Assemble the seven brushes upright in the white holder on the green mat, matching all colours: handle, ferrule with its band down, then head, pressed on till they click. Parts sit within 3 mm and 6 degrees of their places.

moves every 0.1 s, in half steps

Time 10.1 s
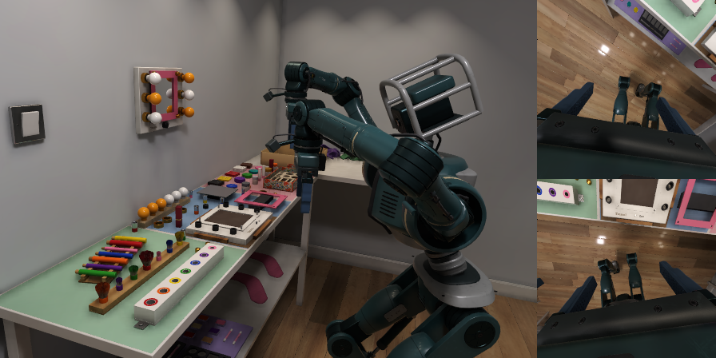C516 R522554560500600500500500600110e571514615 L526575480500600499499501600110e564533417

hold
R500496500 L500496500
R500488500e500488500 L500488500e500488500
R500476500e500476500 L500476500e500476500
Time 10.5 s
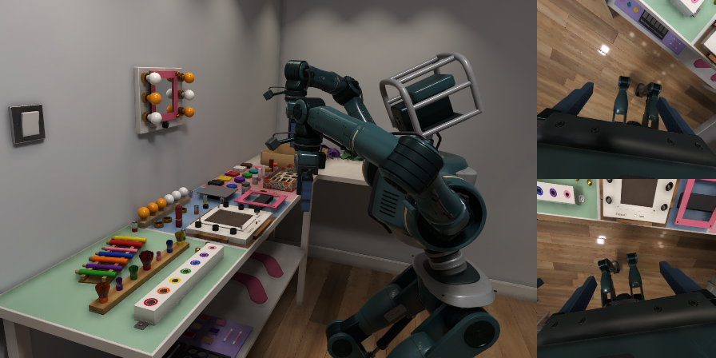C516 R522552560500600500500500600110e571513615 L526573480500600499499501600110e564533417

R500466500e500464500 L500466500e500464500
R500456500e500458500 L500456500e500458500
R500446500e500454498 L500446500e500452502
R500448500e500456498 L500448500e500454502
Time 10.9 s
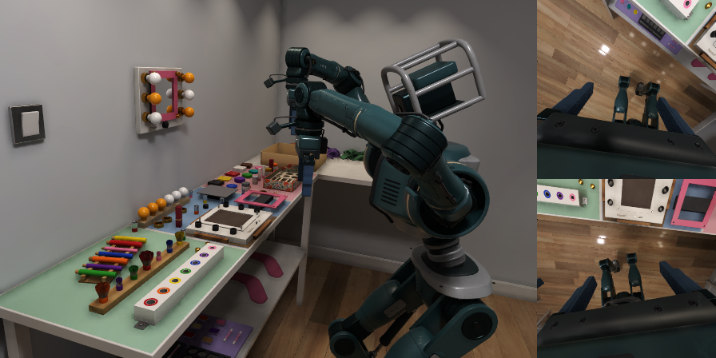C516 R522543560500600500500500600110e571505615 L526565480500600499499501600110e564524417

R500454500e500456498 L500454500e500456500
R500460500e500458500 L500460500e500458500
R500458500e500458500 L500458500e500458500
R500460500e500458500 L500460500e500458500
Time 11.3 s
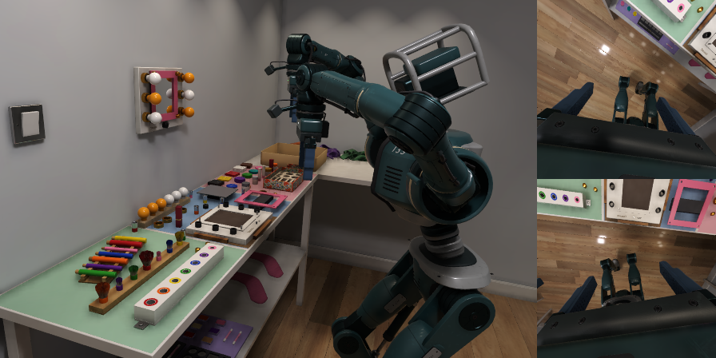C516 R522533560500600500500500600110e571496615 L526554480500600499499501600110e565515418

R500458500e500458500 L500458500e500458500
R500456500e500456500 L500456500e500458500
R500458500e500458500 L500458500e500458500
R500460500e500460500 L500460500e500460500
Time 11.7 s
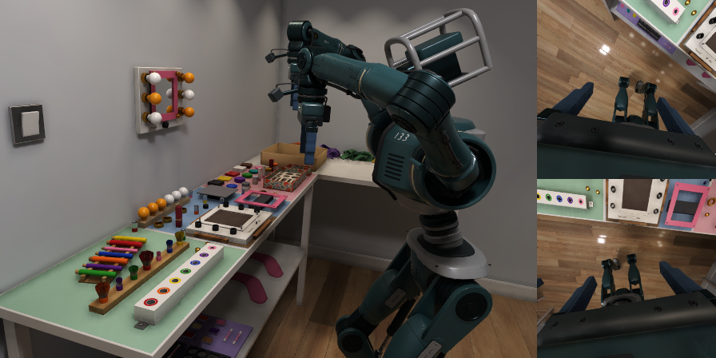C516 R522524560500600500500500600110e571487614 L526545480500600499499501600110e564506418

R500460500e500460500 L500460500e500460500
R500460500e500460500 L500460500e500460500
R500460500e500458500 L500460500e500458500
R500460500e500458500 L500460500e500458500
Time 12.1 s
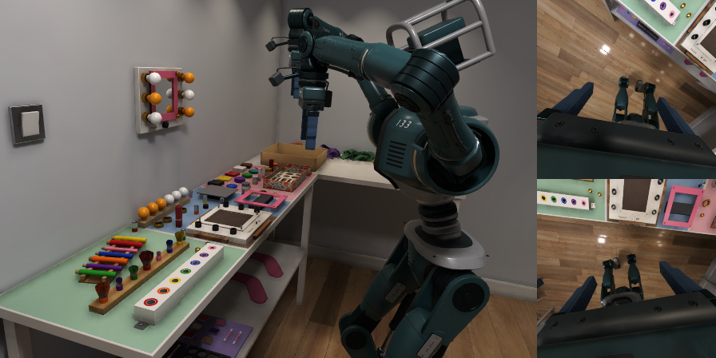C516 R522516560500600500500500600110e571478614 L526537480500600499499501600110e565498418

R500460500e500458502 L500460500e500458500
R500460500e500458502 L500460500e500458500
R500462500e500458502 L500462500e499460498
R500470500e499460504 L500470500e499462498
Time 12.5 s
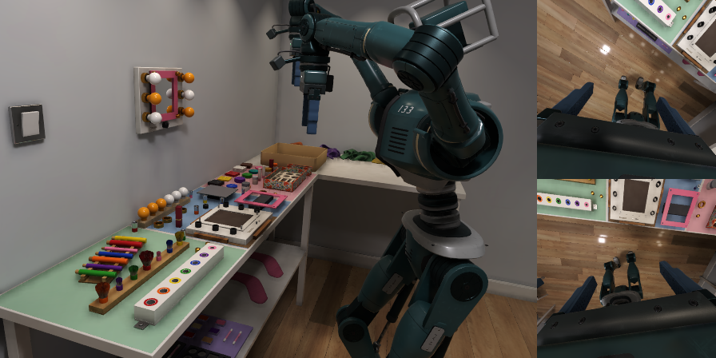C516 R522507560499600500500500600110e571469615 L526529480500600499499501600110e564489417

R500484500e500474502 L500484500e500476498
L500494500
hold
hold
hold
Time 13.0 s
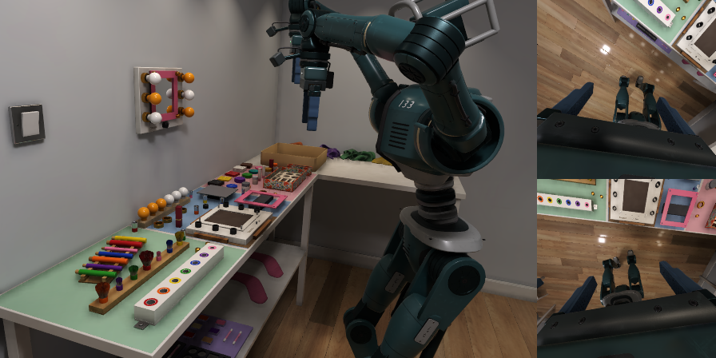C516 R522506560500600500500500600110e571466615 L526527480500600499499501600110e564486417

hold
B501500502
B504500509
B510501520
B517502532
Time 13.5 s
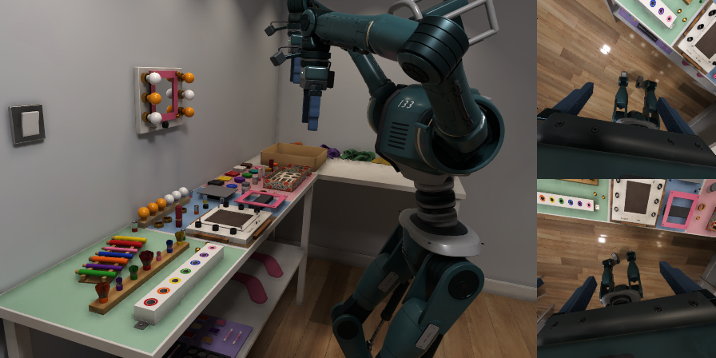C516 R520506558499600500497500600110e567466614 L526527478500600499496501600110e566486416

B523502544
B528503554
B533504563
B537505571
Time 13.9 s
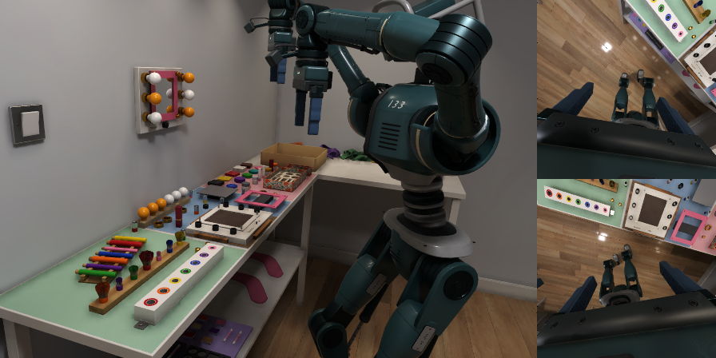C516 R507506544500600500485500599110e543466603 L523527465500600499484501599110e571486407

B539505576
B541505580
B541506580
B541506581
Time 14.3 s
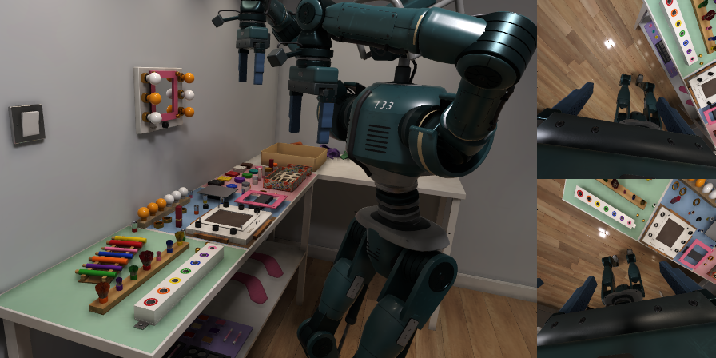C516 R487506511500600500461500592110e511466581 L522527439501600499460501592110e582486396

B541506580
B539505576
B536504569
B531504562
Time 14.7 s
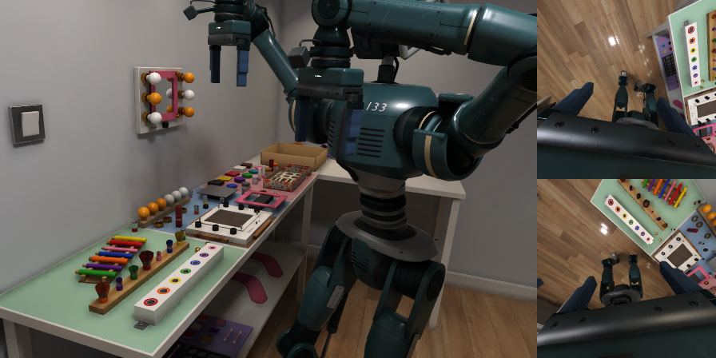C516 R478506482500600500443500583110e485466552 L526527418501600500443501582110e595486388

B527503553
B522503543
B516501531
B510501520
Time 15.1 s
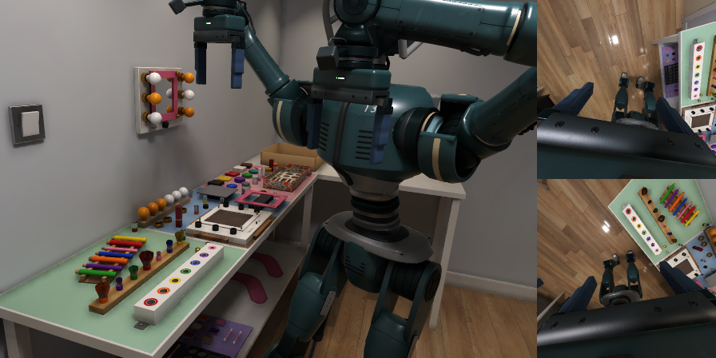C516 R475506459500600500431500573110e473466533 L533527403501600500431501572110e604486384

hold
hold
hold
hold
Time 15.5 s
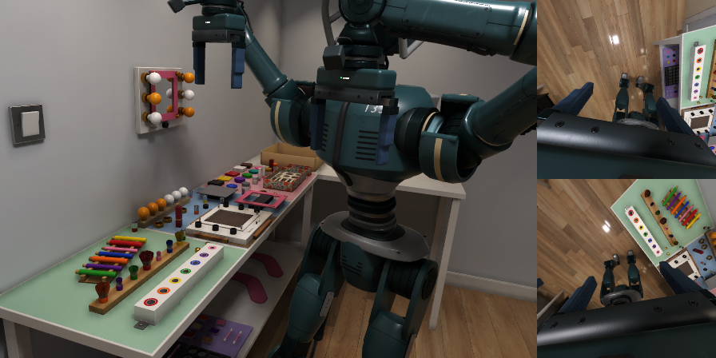C516 R475506457500600500430500572110e472466531 L534527402501600500430501571110e605486384

hold
hold
hold
hold
hold
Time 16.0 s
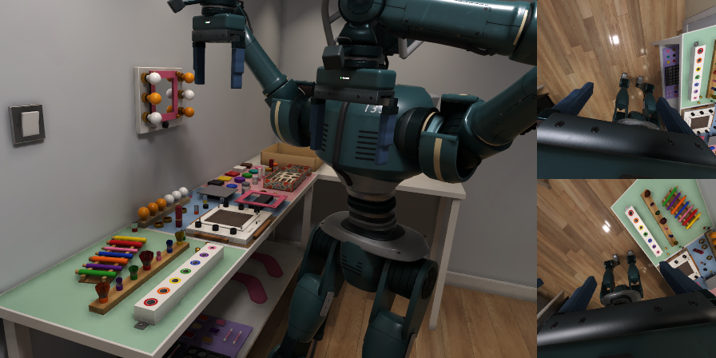C516 R475506457500600499430500572110e472466531 L533527402501600500430501571110e605486384

R505504495499502498500
R513508491496504493500
R520514484495506486500
R530516478493508480500e480518491
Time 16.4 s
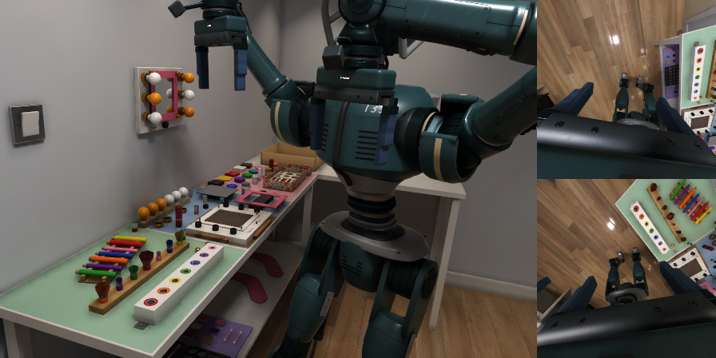C516 R478508455506600497433507574110e471467530 L534527402501600500430501571110e605486384

R540520471492510475500e472526489
R547520468489514469500e469530491
R555518466490518463500e469534491
R564512464490524454500e465540490
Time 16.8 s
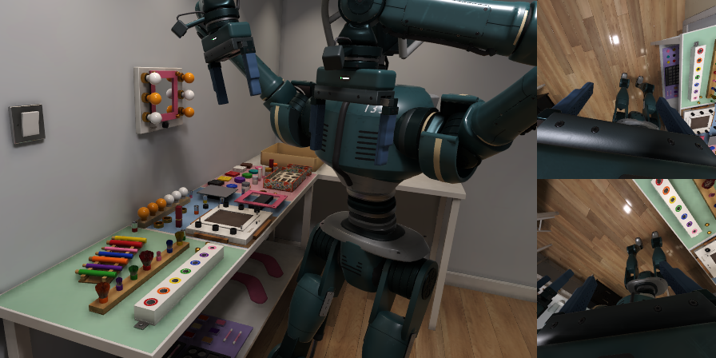C516 R489512448529595487446527580110e465473528 L534527402501600500430501571110e605486384

R571506462492528447500e461546491
R572496464496530441500e459552490
R572484466501534435500e459558492
R568470467507538428500e460564495
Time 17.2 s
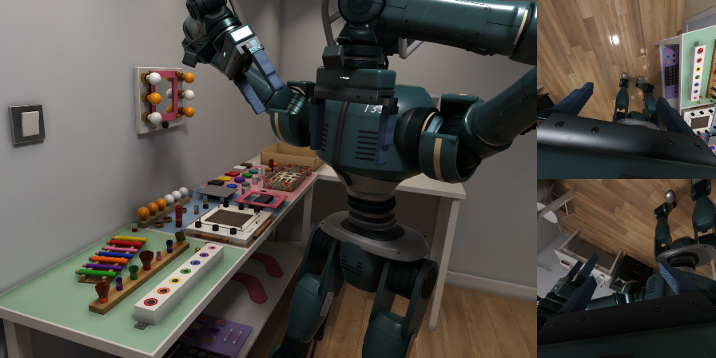C516 R503510440562574475482545588110e457483526 L533527402501600500430501571110e605486384

R561456469513542419500e459570498
R548444472521542414500e463574501
R528432476528540408500e464582504
R508424477536540402500e469584511
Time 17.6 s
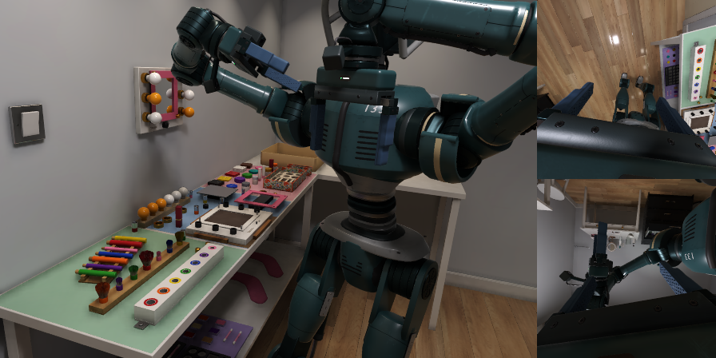C516 R512500435585537462528530591110e449498526 L534527402501600500430501571110e605486384

R483422477543536399500e473584516
R460424480548532394500e479584520
R434430482553528391500e483586527
R412442483556524388500e488588532
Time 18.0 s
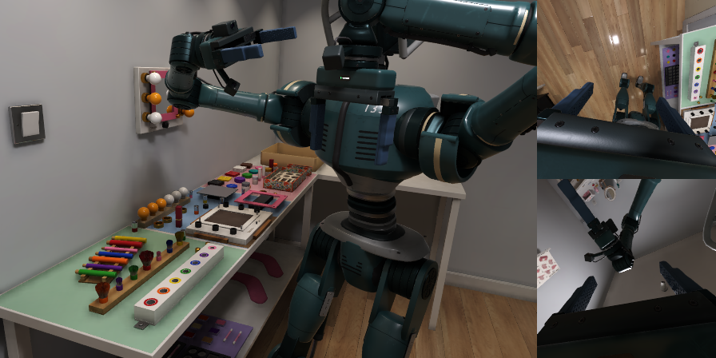C516 R504485431582488445550469581110e445515530 L534527402501600500430501571110e605486384

R392458486557520384500e493586537
R379478489557514382500e500582543
R372500494555510384500e505576547
R367522499553506381500e511572550
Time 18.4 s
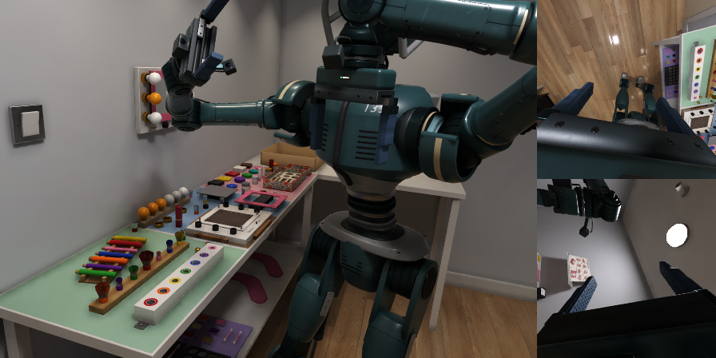C516 R476480429543455422495412548110e445532539 L533527402501600500430501571110e605486384

R369542506548504384500e515562551
R378560510546504386500e517552549
R387576516544504387500
R398590523539506390500
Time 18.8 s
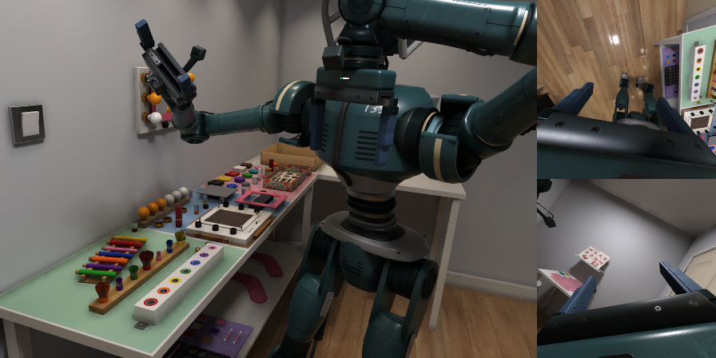C516 R452494432504463407428435523110e448543550 L534527402501600500430501571110e605486384

R413600528536508393500e525534551
R431606531533508399500e523522549
R446604534529510404500e522512546
R458606539528512410500e522512544
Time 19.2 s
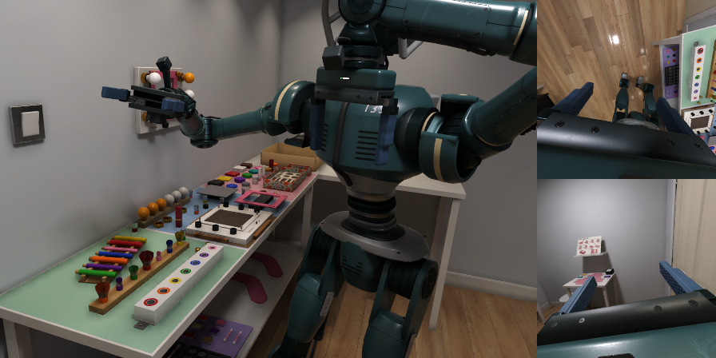C516 R439513438482487403403487520110e453548561 L534527402501600500430501571110e605486384

R471600542526514416500e521508540
R484594541526514424500e518500535
R494588542525514432500e517496531
R502580542521514439500e517496531
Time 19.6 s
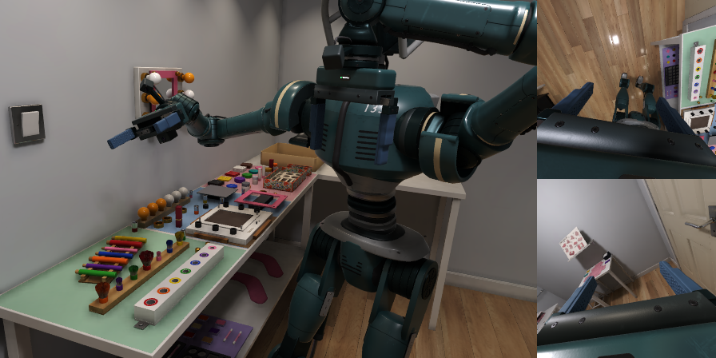C516 R435535448472521406415540534110e458549569 L533527402501600500430501571110e605486384

R507574539519516445500e514496526
R510562537519514453500e511494521
R510554533518514459500e509494514
R511544529515512464500e507492512
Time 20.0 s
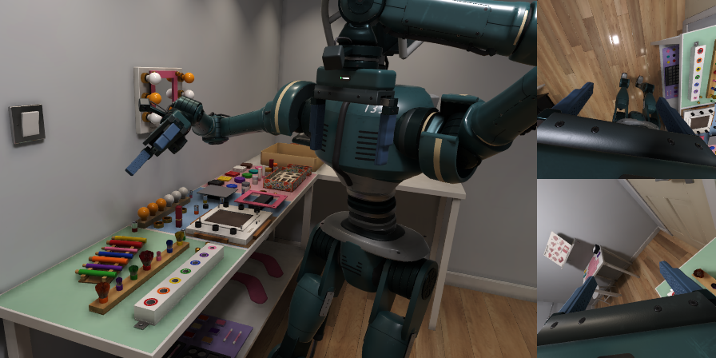C516 R437547456473541413437561549110e460548574 L533527402501600500430501571110e605486384

R511534523512510474500e505494512
R508526518509506480500e504496507
R505518514507504487500
R504510507504502493500
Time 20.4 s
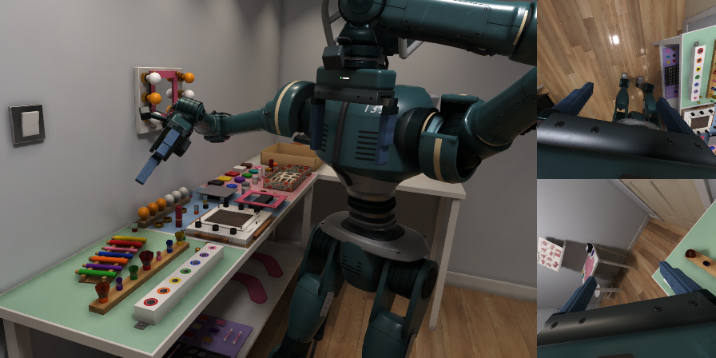C516 R439552459475549417447565554110e461546576 L533527402501600500430501571110e605486384

hold
R500500500
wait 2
Re501512496
Re506542485
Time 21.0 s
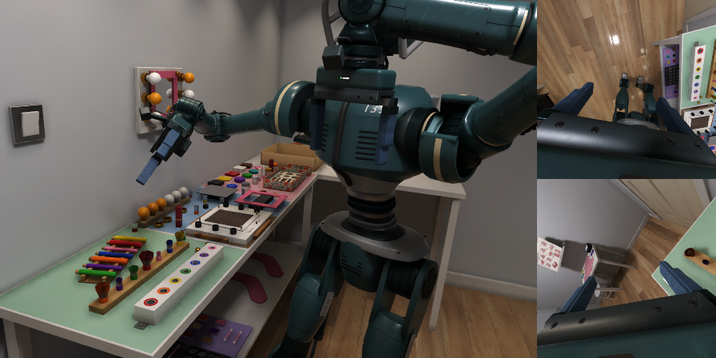C516 R439552460475550417448565555110e462547576 L534527402501600500430501571110e605486384

Re509564471
Re513578464
Re517582457
Re518580449
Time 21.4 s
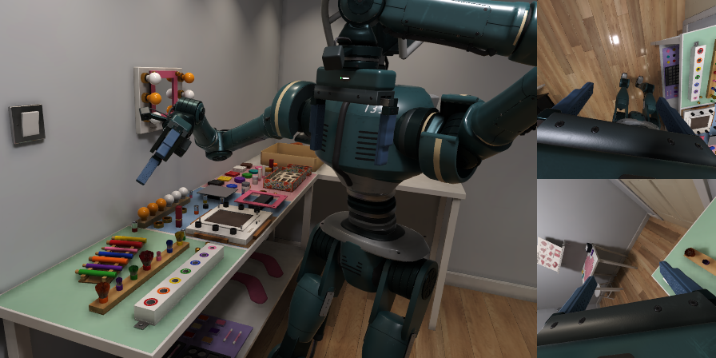C516 R439553460475550417448565555110e464562569 L533527402501600500430501571110e605486384

R500498498e520574443
Re523570438
R500498498500500502500e527566432
R500500500e527562430
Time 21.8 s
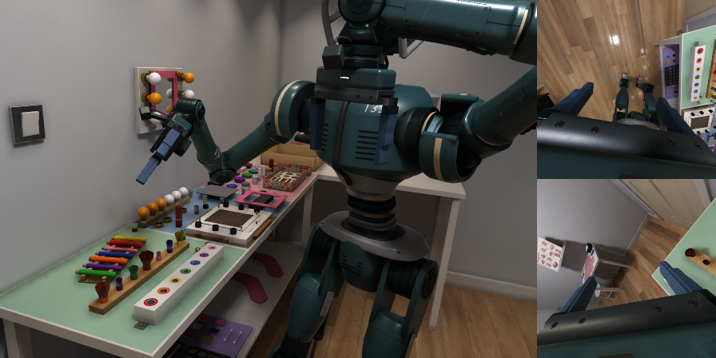C516 R439552460475550417448565555110e469577557 L533527402501600500430501571110e605486384

Re528556426
Re529548421
Re532540419
Re532534419
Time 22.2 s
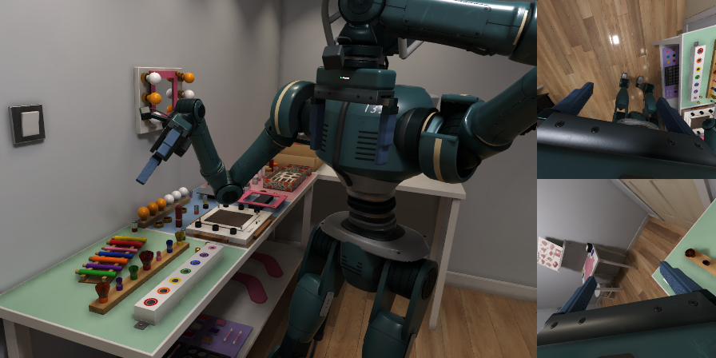C516 R439552460475550417448565555110e475587541 L533527402501600500430501571110e605486384

Re528524426
hold
hold
hold
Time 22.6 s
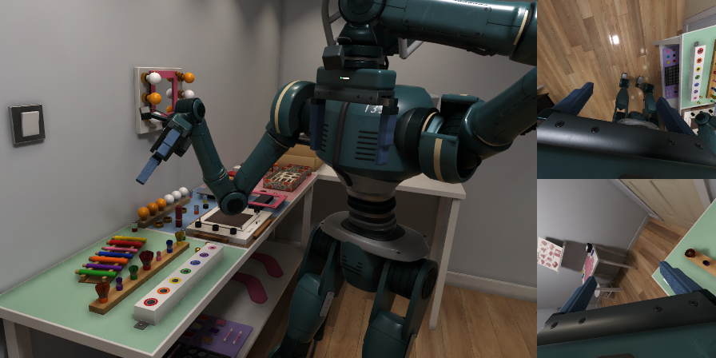C516 R439553460475550417448565555110e479590532 L534527402501600500430501571110e605486384

R492508508506502499460
R479520520513506499460
R464532537519510498460e492494523
R453544548525512498460e489490530
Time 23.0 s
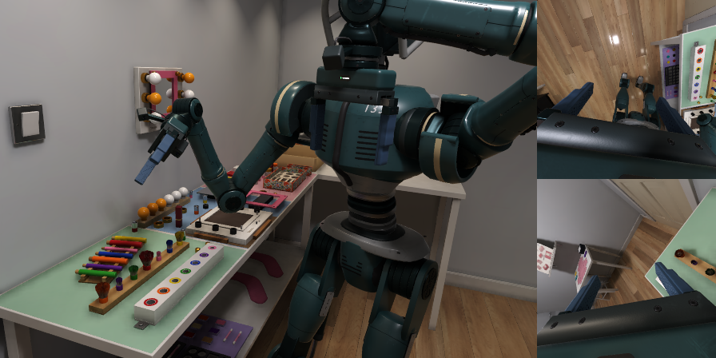C516 R435556464472557422451561562091e477589534 L534527402501600500430501571110e605486384

R445552557531514499460e483484543
R440556562533514498460e473472568
R439556564533514498460e475468568
R441554564533514498461
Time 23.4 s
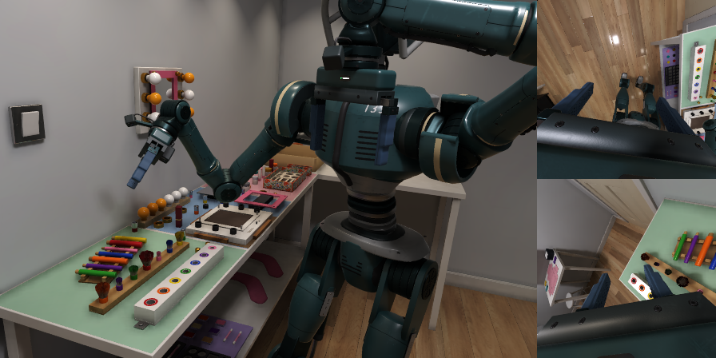C516 R425566475467571438457548577060e473584546 L534527402501600500430501571110e605486384

R441554564535516498500
R444552563535516498500
R446552563535516498500
R451548560533514498500
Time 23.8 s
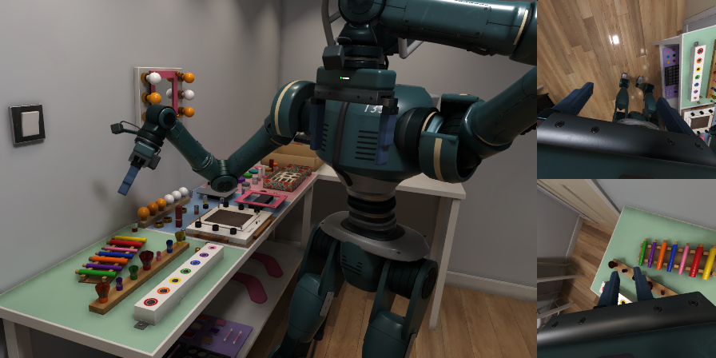C516 R413577488463584461467528590025e470579553 L533527402501600500430501571110e605486384

R453546557533514498500
R456542555533516498500
R457544558526518494500
R456548562519518490500
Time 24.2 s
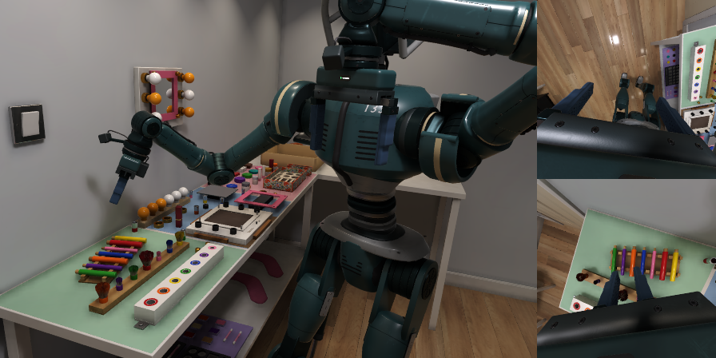C516 R404586500462592486478506597025e467575556 L534527402501600500430501571110e605486384

R460554564512522484500
R466552564505526479500
R474550557502528476500
R482546547502526476500
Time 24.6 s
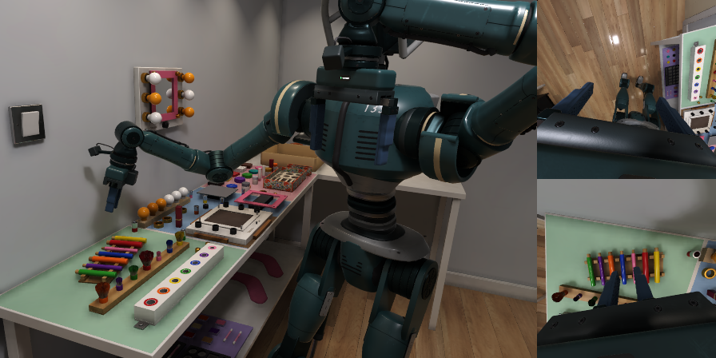C516 R396598515476597498497501600025e465573556 L533527402501600500430501571110e605486384

R487544536502520474500
R491542529500512473500
R494534517499506479500
R496524507499502485500
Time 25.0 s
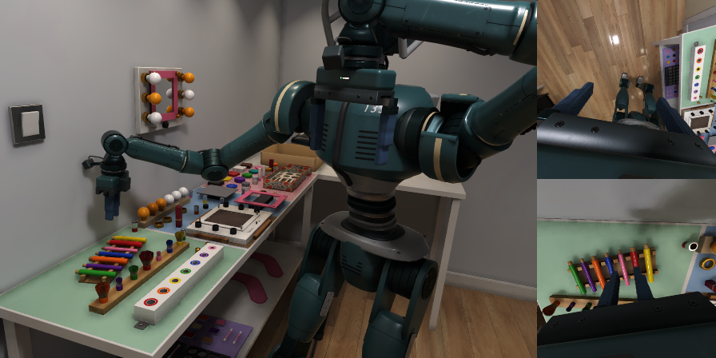C516 R394607522494600500508500600025e463571553 L533527402501600500430501571110e605486384

R500512502500500492500
R500504500
hold
hold
hold
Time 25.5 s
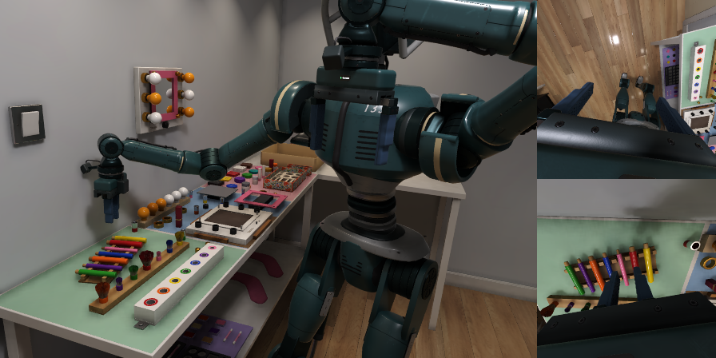C516 R394608522497600500508500600025e462571551 L533527402501600500430501571110e605486384

R511508507
R523520516
R530540522
R528554519
